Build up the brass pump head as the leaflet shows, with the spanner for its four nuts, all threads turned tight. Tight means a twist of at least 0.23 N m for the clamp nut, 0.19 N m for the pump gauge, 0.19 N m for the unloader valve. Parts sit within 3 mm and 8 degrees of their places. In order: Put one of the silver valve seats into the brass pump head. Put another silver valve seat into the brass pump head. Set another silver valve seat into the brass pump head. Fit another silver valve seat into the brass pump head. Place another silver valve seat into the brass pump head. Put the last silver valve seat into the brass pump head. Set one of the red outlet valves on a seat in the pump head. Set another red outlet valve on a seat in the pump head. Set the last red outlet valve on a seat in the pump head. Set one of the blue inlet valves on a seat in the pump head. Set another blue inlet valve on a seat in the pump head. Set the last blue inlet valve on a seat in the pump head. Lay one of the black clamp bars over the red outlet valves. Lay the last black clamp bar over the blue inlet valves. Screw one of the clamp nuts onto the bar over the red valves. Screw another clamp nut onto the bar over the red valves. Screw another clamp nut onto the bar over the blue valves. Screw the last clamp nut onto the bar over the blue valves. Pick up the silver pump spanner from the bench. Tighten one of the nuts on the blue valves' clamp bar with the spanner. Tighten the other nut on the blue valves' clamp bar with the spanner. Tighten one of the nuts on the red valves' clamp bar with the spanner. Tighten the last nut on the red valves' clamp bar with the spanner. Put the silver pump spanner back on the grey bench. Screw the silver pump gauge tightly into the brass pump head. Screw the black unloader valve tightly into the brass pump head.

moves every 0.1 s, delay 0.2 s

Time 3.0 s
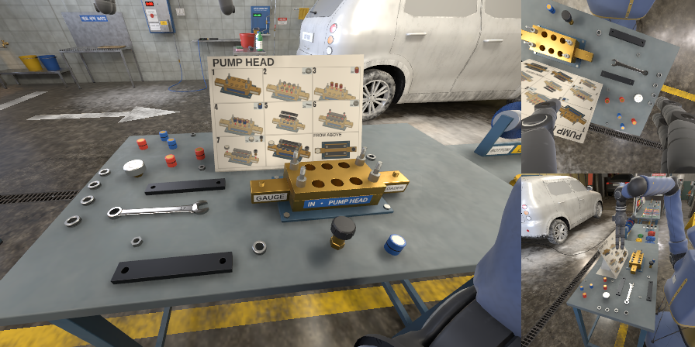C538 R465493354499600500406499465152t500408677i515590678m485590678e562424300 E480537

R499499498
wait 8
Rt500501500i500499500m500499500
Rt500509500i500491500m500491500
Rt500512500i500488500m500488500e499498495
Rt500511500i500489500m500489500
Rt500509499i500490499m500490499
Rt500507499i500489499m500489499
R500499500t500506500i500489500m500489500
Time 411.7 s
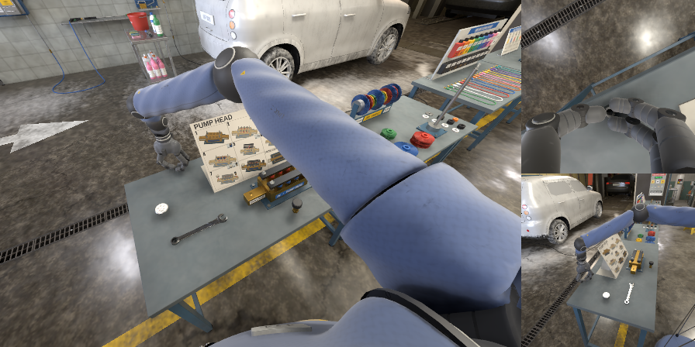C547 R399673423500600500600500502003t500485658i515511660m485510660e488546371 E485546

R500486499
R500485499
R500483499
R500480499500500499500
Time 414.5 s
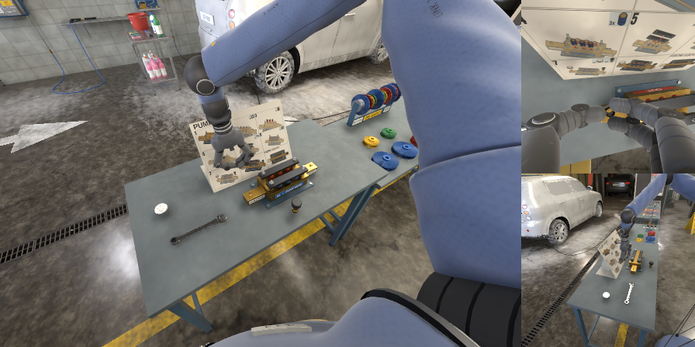C547 R480635390515599507591484538003t500485658i515511660m485510660e558496376 E485546

R557502507500494499500e552500492
R557502507500494499500e553501490
R556503508500494500500e553504488
R555503507500495500500e554508487
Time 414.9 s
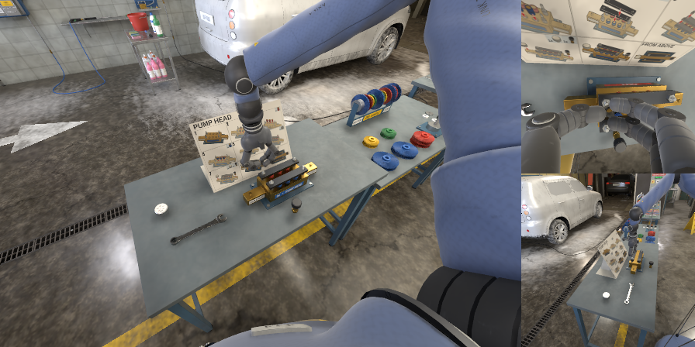C547 R504637394514599508587483546003t500485658i515511660m485510660e581496374 E485546

R552502507500495499500e554516488
R549504505500495499500e549516487
R545505506501495499500e545518487
R540504505501496499500e545525488
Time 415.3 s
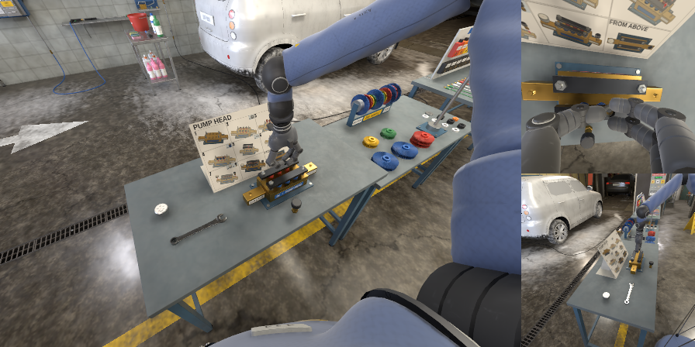C547 R527639398514599509583484553003t500485658i515511660m485510660e603499368 E485546

R531504504500497499500e538523490
R523506502500498499500
R511507501
R503508499
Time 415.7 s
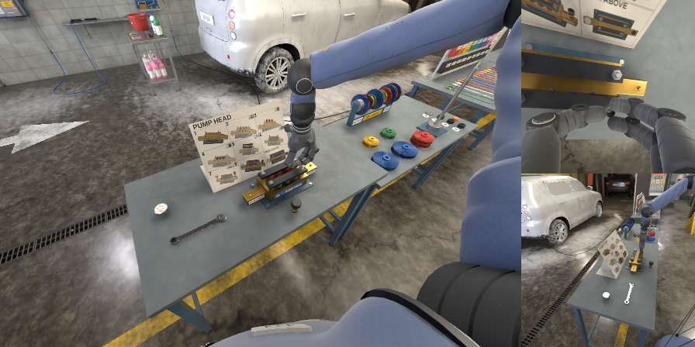C547 R542641400513599510580484558003t500485658i515511660m485510660e621507363 E485546

R499504499
hold
hold
hold
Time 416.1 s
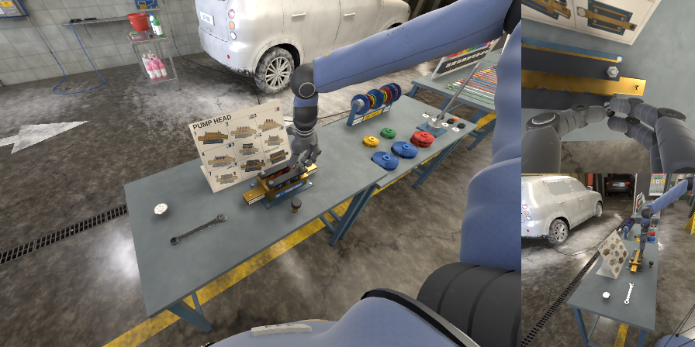C547 R544644400514599510580483558003t500485658i515511660m485510660e623509363 E485546

hold
hold
hold
hold
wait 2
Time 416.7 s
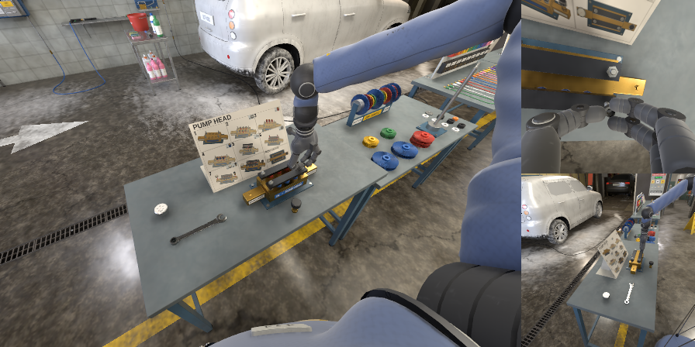C547 R544644400514599510580483558003t500485658i515511660m485510660e623509363 E485546

hold
R498498499
hold
hold
Rt500503500m500495497
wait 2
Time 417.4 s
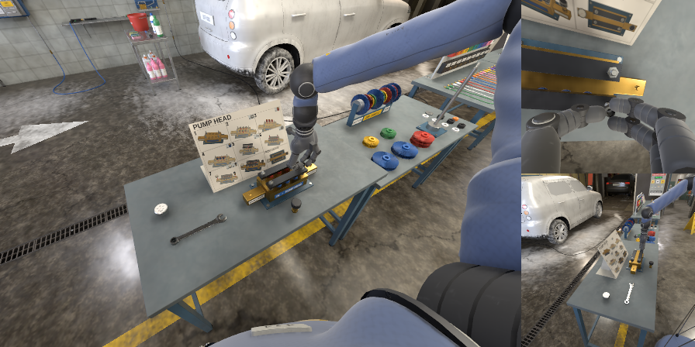C547 R544644400514599510580483558003t500485658i515511660m485510660e623509363 E485546

R500500499
R500502499
R500502499
R499501498
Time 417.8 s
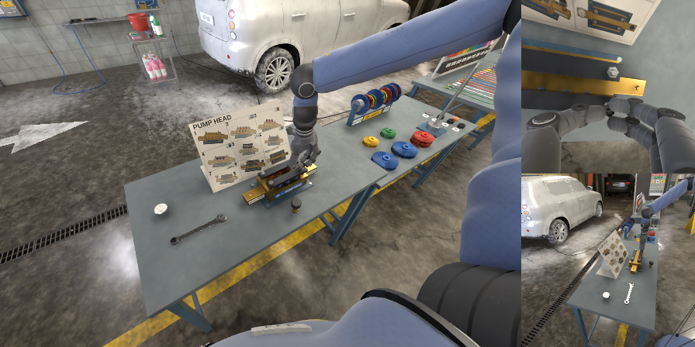C547 R544645400514599510580483558003t500485659i515510660m485510660e623509363 E485546

R499501498
R499501498
hold
Rt500505498i500495497
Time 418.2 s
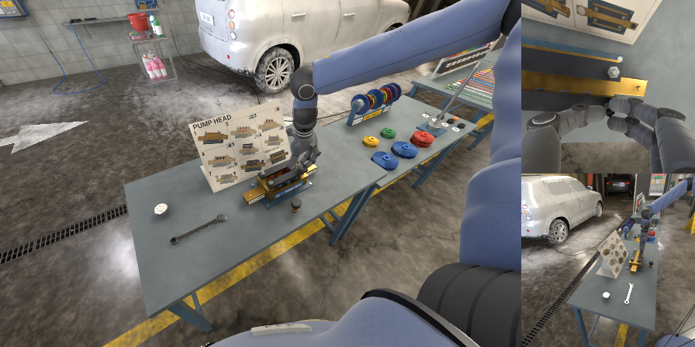C547 R544646400514598510580483558003t500485659i515510660m485510660e623510363 E485546

hold
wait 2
R500500499497499504500
R500502500494499508500e529522490
R501503500493500510500e535531488
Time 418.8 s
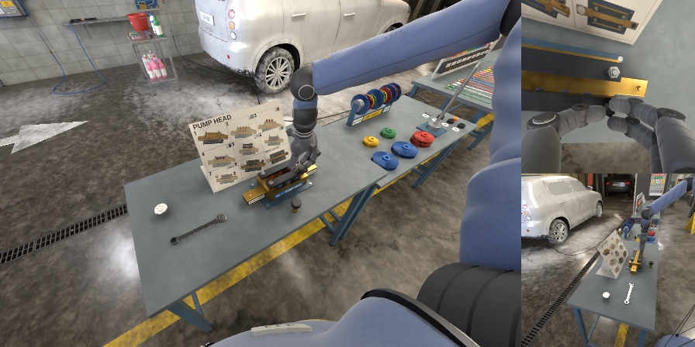C547 R544646400514599510580483558003t500485659i515511660m485510660e623510363 E485546

R501504500494500509500
R500502499496500506500
R499502499499503502500
R499502499500515500500
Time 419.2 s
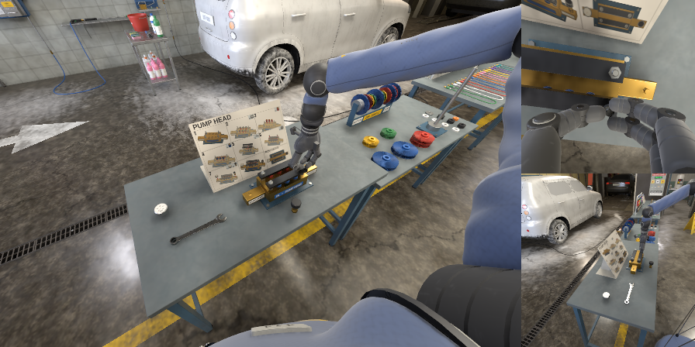C547 R544647401501600501580499559003t500485659i515510659m485510659e633518359 E485546

R499502499500529500500
R499502499500541500500
R499502500500547500500e502509501
R499502500500550500500
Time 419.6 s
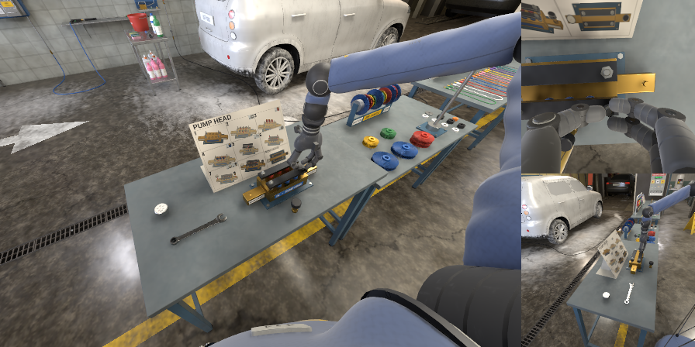C547 R544647401499600500594501535003t500485659i515510659m485510659e636521359 E485546

R499502500500551500500
R499502500500551500500e501507501
R499502500500550499500
R499502500500548499500e498501502
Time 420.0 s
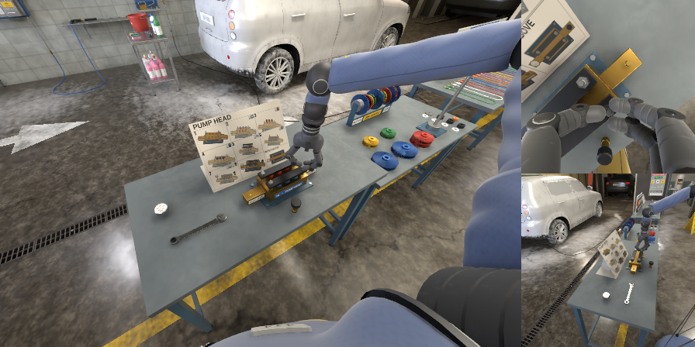C547 R544647401499600500594501466003t500485659i515510659m485510659e637524359 E485546

R499502500500548500500
R500502500500550500500e502505500
R500502500500551500500
R500502500500551500500e500507501
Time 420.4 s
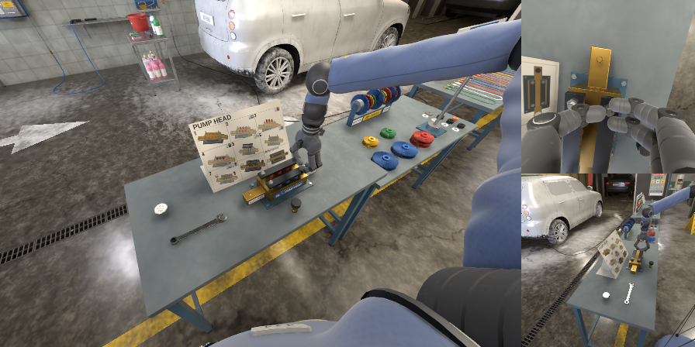C547 R544647401499600500551501414003t500485659i515511659m485510659e637524359 E485546

R500502500500551500500
R500502499500551500500
R500502499500551500500e502507500
R500502499500551500500
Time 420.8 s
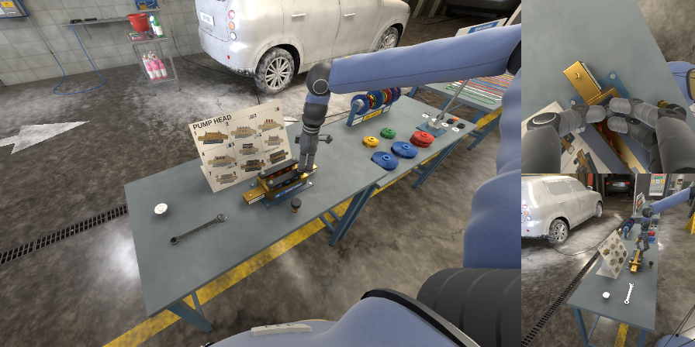C546 R545647401499600500481500402003t500485659i515511659m485510659e638526359 E485546

R499502499500551500500t500505498i500495499m500496499
R499502499499552500500e501509501
R499502499499552500500
R499502499500551500500
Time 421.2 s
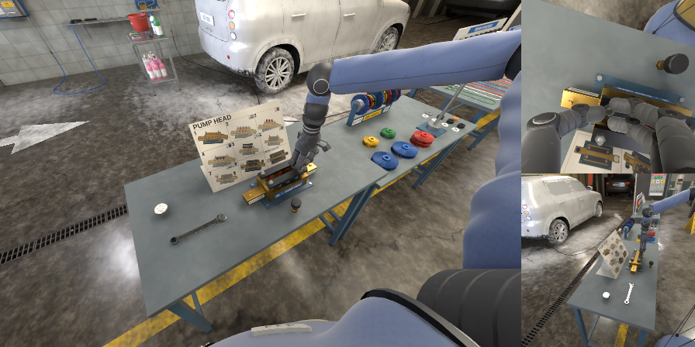C547 R545647401499600500421500439003t500485659i515511659m485510659e639529359 E485546

R499502499500551500500e502508500
R499502499500551500500
R499502499500551500500
R499502499500551500500e501507500
